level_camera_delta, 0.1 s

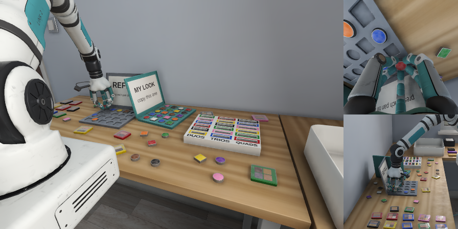R -360 295 875, 4 99 10, 31 -11 94, 23, tips 0 -21 146, 20 -7 146, 12 16 146, -11 15 146, -18 -6 146. Base. Camera 333, -2 38 92, 100 4 0

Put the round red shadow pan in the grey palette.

R501505504501500500485t500503498i495502497m497495498r504495498l506502497 B500500500
